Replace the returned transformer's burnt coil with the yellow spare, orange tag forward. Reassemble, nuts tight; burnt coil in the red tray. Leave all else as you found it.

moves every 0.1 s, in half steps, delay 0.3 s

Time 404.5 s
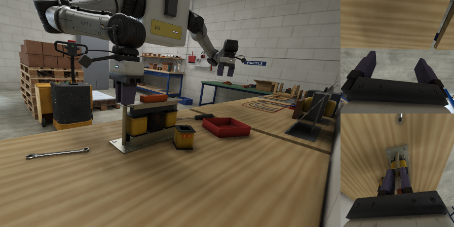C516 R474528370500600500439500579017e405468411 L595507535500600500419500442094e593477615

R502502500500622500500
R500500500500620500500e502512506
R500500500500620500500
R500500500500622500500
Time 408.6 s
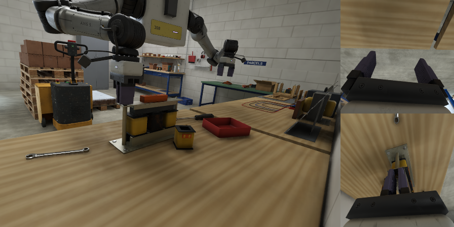C516 R474528370500600500430500571009e405468411 L594507535500600500419500442094e593477615

R502498500500380500500
R502498500500386500500
R500498500500426500500
hold
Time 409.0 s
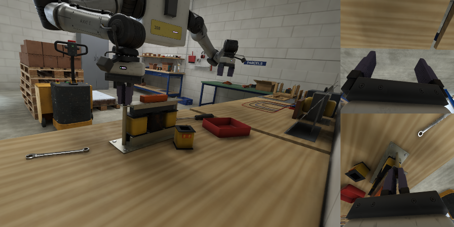C516 R474528370500600500400500492009e405465410 L594507535500600500419500442094e593477615

hold
R500498500500500500500
hold
R500498500500500500510
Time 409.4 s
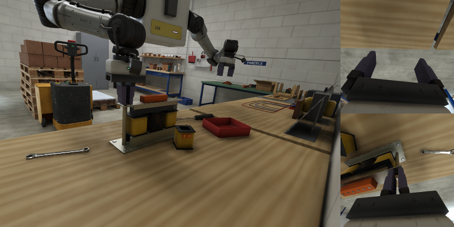C516 R474528370500600500419500441009e405464409 L595507535500600500419500442094e593477615

R500498500500500500508
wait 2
R500500500
hold
R500502500500508500500
R500500500500548500500
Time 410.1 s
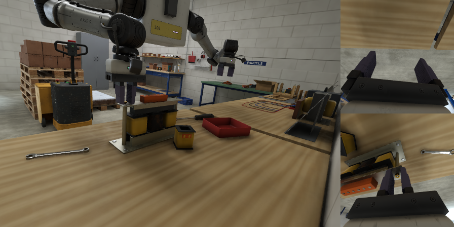C516 R475527370500600500419500441019e405464409 L595507535500600500419500442094e593477615

R500500500500592500500e500502502
R500500502500616500500
R500500500500622500500
R500500500500622500500
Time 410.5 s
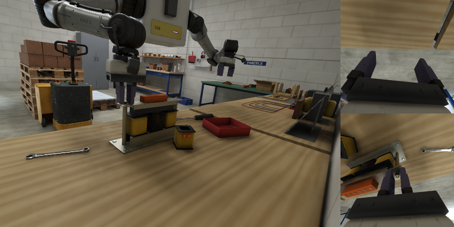C516 R475528370500600500412500452017e405464409 L595507535500600500419500442094e593477615

R500500500500620500500
R500500500500622500500
R500500500500620500500
R500500500500622500500
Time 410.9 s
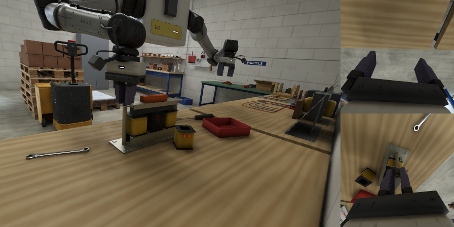C516 R475527370500600500406500535017e405466410 L595507535500600500419500442094e593477615

R500500500500622500500
R500500500500620500500e502510504
R500500500500620500500
R500500500500620500500
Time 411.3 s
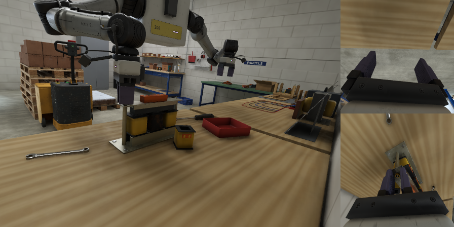C516 R475527370500600500467500594017e405469412 L595507535500600500419500442094e593477615

R500500500500622500500
R500500500500622500500
R500500500500620500500
R500502500500622500500
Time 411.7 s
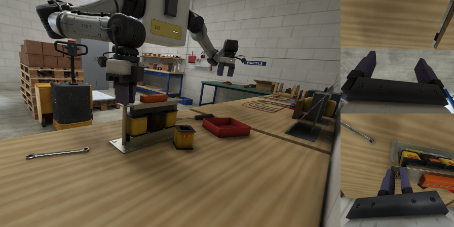C516 R475527370500600500550500587017e406472413 L595507535500600500419500442094e593477615

R500500500500622500500
R500500500500620500500
R500500500500620500500e505518508
R500500500500622500500
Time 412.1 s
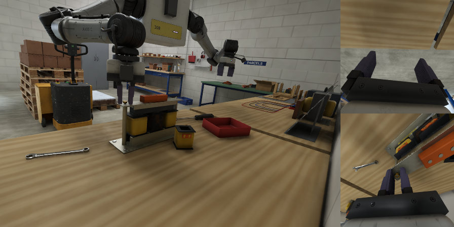C516 R475527370500600500599500517017e407477415 L595507535500600500419500442094e593477615

R500500500500622500500
R500500502500622500500
R502502502500612500483
R500500500500572500500
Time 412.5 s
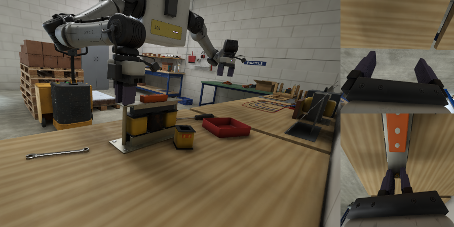C516 R475527370500600500576500435017e408481417 L595507535500600500419500442094e593477615

R500500498500528500500
hold
hold
hold
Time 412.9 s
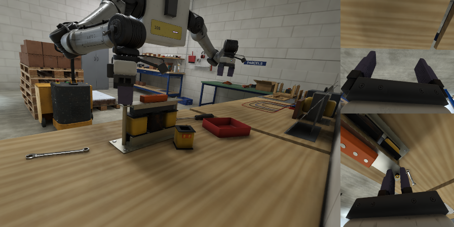C516 R475528370500600500513500401012e411487420 L595507535500600500419500442094e593477615

R500500500500492500500
R500500500500452500500
R500500500500408500500
R500500500500384500500
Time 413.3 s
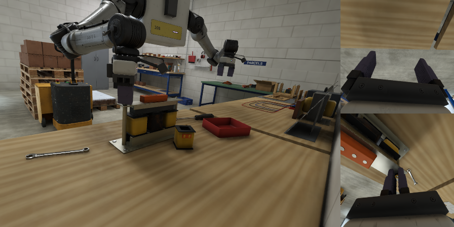C516 R475528370500600500511500401009e411487420 L595507535500600500419500442094e593477615

R500500498500380500500e487466481
R500500498500378500500
R500500498500378500500
R500500498498380500500
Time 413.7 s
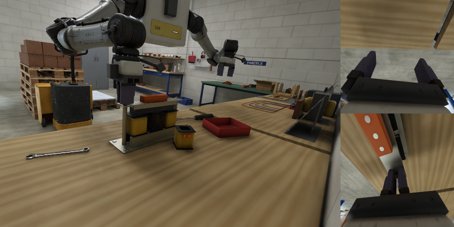C516 R475528370500600500569500427009e409483418 L595507535500600500419500442094e593477615

R500500498498378500500
R500500498500378500500
R502500498500378500500
R502500498500378500500
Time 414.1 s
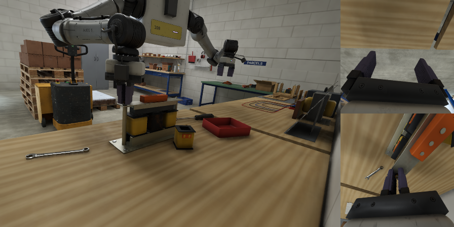C516 R474528370500600500600500506009e407477415 L595507535500600500419500442094e593477615

R502500498500378500500
R502500498500380500500
R502500498500380500500
R502500498500378500500
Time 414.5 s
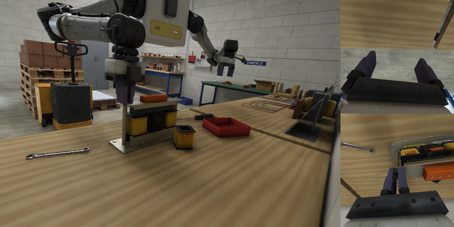C516 R474527370500600500559500581009e406473413 L594507535500600500419500442094e593477615

R504500500500378498500
R504500500500378498500
R504500500500380500500
R502500500500378500500e501480490
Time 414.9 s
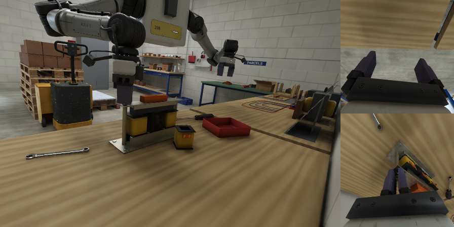C516 R474527370499600500476500597009e405470412 L594507535500600500419500442094e593477615

R502500500500378500500
R502498502500380500500
R502498502500380498500
R502498502502378500500
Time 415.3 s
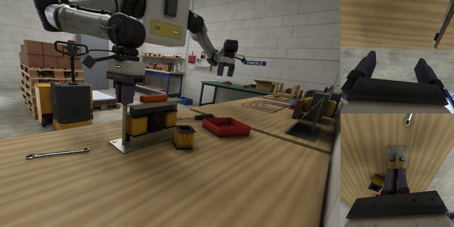C516 R474527369500600500410500544009e405467410 L594507535500600500419500442094e593477615

R502498502500386500500
R500498502500426500500
hold
hold
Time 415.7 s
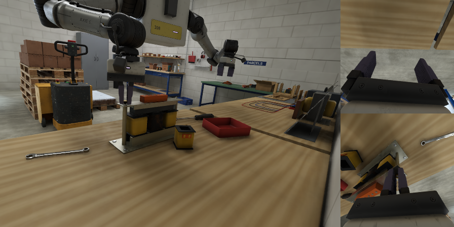C516 R475527369500600500408500460009e405464409 L595507535500600500419500442094e593477615

hold
R500500502502500500510
R500500502502500500508
hold
hold
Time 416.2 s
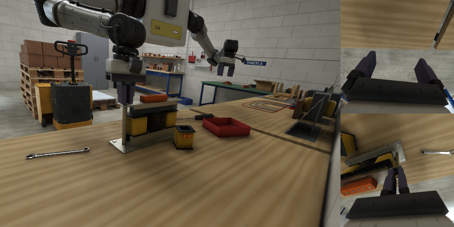C516 R475527370500600500419500441009e405463409 L595507535500600500419500442094e593477615

hold
hold
R500498498500528500500
R500498498500574500500
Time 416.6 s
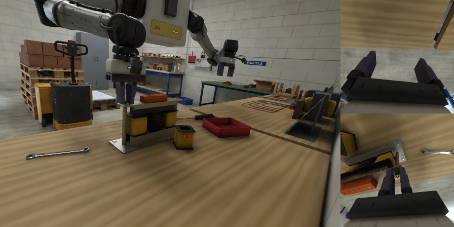C516 R475527370500600500419500441017e405463409 L595507535500600500419500442094e593477615

R500500500500608500500
R500502502500618500500
R500502502500620500500
R500500500500622500500e502508502
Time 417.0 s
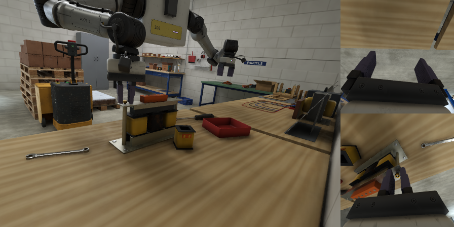C516 R475527370500600500404500471017e405464409 L595507535500600500419500442094e593477615

R500500500500622500500
R500498498500622500500
R500500500500622500500
R500500500500622502500
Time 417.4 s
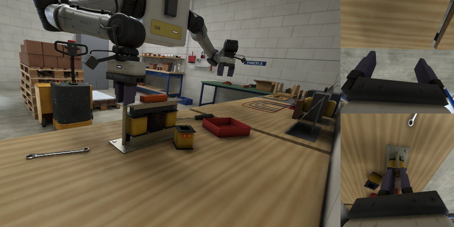C516 R475527370500600500416500554017e405467410 L595507535500600500419500442094e593477615

R500500500500620500500
R500500500500620500500
R500500500500622500500
R500500500500622500500
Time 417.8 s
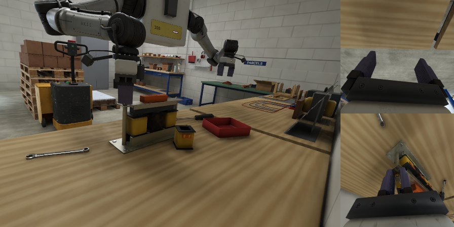C516 R475527370500600500488500599017e405469411 L595507535500600500419500442094e593477615

R500502500500622500500e502512506
R500502500500620500500
R500500500500620500500
R500500500500622500500
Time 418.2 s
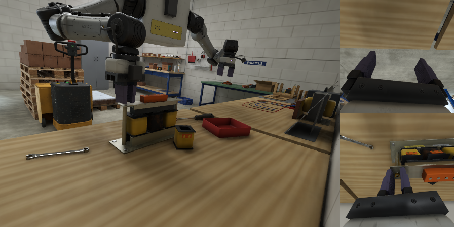C516 R475527370500600500568500573017e406473413 L595507535500600500419500442094e593477615

R500500500500622500500
R500500500500620500500
R500500500500620500500
R500500500500620500500
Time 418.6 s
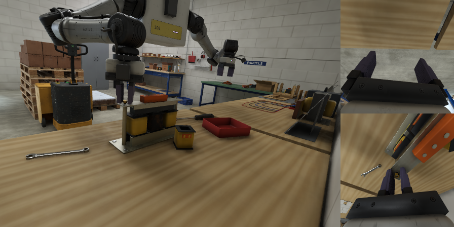C516 R474527370500600500600500495017e407477415 L595507535500600500419500442094e593477615

R500500500500622500500e509524513
R500500500500622500500
R500500500500596500483
R502500502500548500500
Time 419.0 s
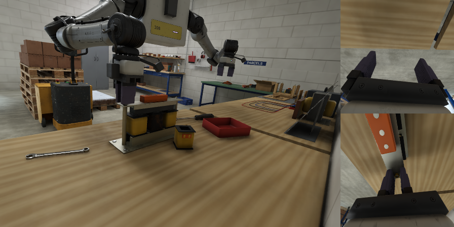C516 R474527370500600500561500420017e408482418 L595507535500600500419500442094e593477615

R500500500
hold
R500500500500500500500
hold
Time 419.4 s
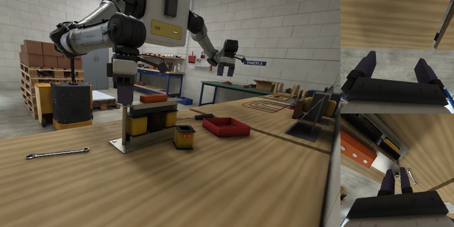C516 R475527370500600500510500401014e410486420 L595507535500600500419500442094e593477615

R500500500500474500500
R500500500500428500500
R500500500500392500500
R500500498500380500500
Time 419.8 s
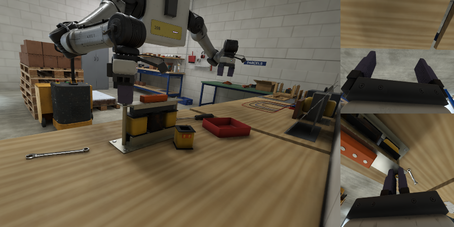C516 R475527370500600500512500401009e410486420 L595507535500600500419500442094e593477615

R500500498500378500500e487468483
R500500498500378500500
R500500498500380500500
R500500498500380500500
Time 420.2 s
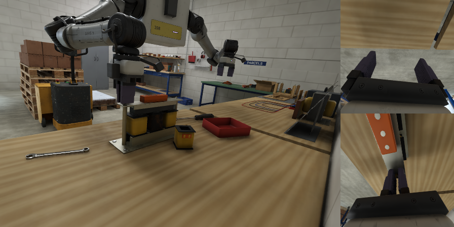C516 R475527370500600500576500436009e408482418 L595507535500600500419500442094e593477615

R500500498500378500500
R502500498500378498500
R502500498500380500500
R502500498498380500500
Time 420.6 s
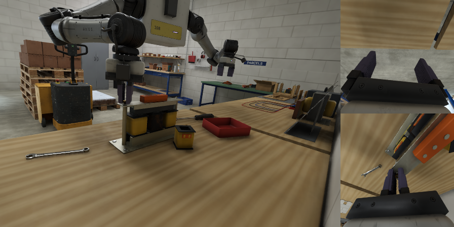C516 R474527370500600500598500517009e407476415 L595507535500600500419500442094e593477615

R502500498500378498500
R502500498500378498500
R502500498500378500500
R504500498500378500500
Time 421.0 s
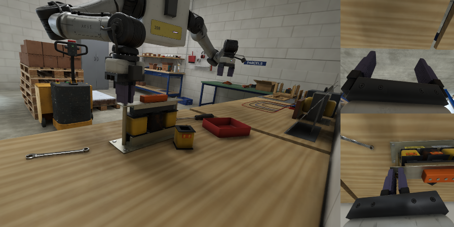C516 R474527370500600500551500586009e406473413 L594507535500600500419500442094e593477615

R504500500500380500500e499480492
R504500500500378498500
R502500500500378498500
R502500500500378498500
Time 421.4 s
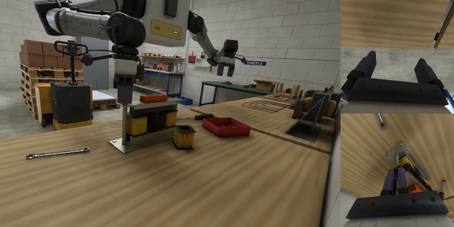C516 R474527370499600500466499594009e405470411 L594507535500600500419500442094e593477615

R502500500500378500500
R502500502500380500500
R502500502500380500500
R502500502500378500500
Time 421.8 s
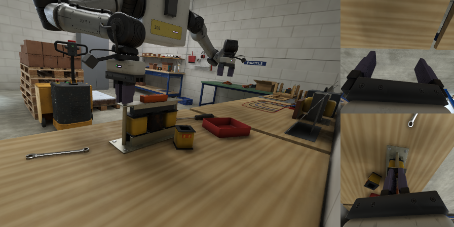C516 R474527369500600500406500534009e405466410 L595507535500600500419500442094e593477615

R500500502500404500500
R500500502500450500500
hold
hold
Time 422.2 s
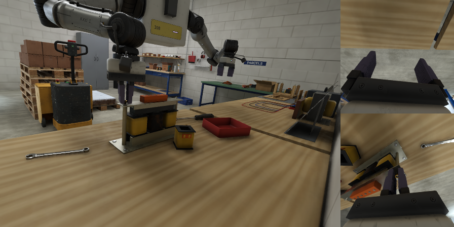C516 R475527369500600500413500451009e405464409 L595507535500600500419500442094e593477615

R500500502502502500510
R500500502502502500508
hold
R500500502500500500500
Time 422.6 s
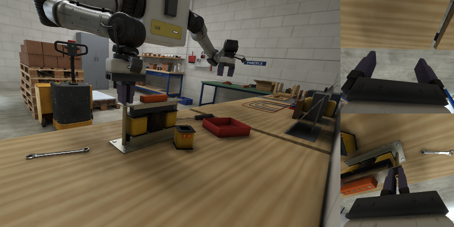C516 R475527370500600499419500441009e405463409 L595507535500600500419500442094e593477615

hold
hold
R500500498500508500500
R500500498500540500500
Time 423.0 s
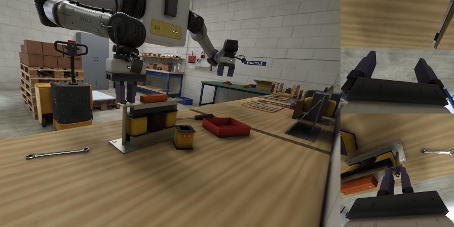C516 R475527370500600500420500441018e405463409 L595507535500600500419500442094e593477615

R500500500500574500500
R500500500500592500500e498502502
R500500500500596500500
R500500500500598500500
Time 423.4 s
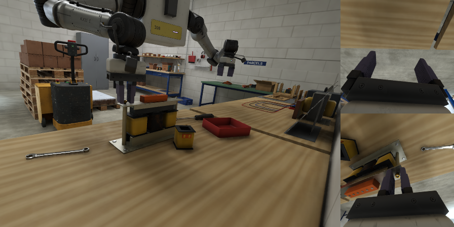C516 R475527370500600500410500457017e405464409 L595507535500600500419500442094e593477615

R500502500500592500483
R500502502500558500500
R500500500
R500500500500504500500
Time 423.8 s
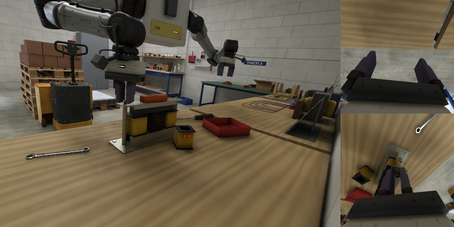C516 R475527370500600500403500524017e405465410 L595507535500600500419500442094e593477615

hold
hold
R500500498500490500500
R500500498500450500500
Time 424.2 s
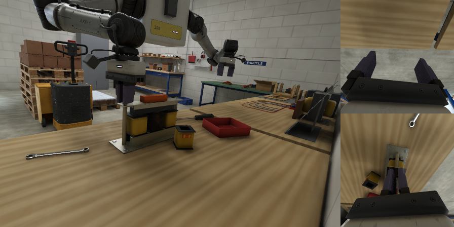C516 R474527370500600500409500541009e405466410 L595507535500600500419500442094e593477615

R500498498500416500500
R500496498500432500500
R500492500500470500500
hold
